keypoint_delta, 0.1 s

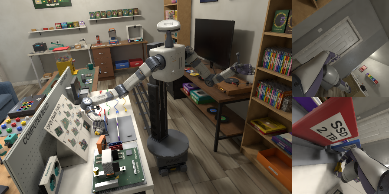R -380 728 1012, -7 86 -51, 90 -17 -41, 16, tips 15 25 124, 15 68 125, 6 43 68, -10 40 61, -21 40 55. L 588 388 1144, -73 -17 -66, -68 19 70, 96, tips 15 12 123, 21 -106 124, 4 -106 125, -13 -107 122, -28 -104 102. Base. Camera 740, -3 43 90, 100 8 0

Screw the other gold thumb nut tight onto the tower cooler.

R500497500512499494486503506t501513497i502487497m500500497r500501498l500500498
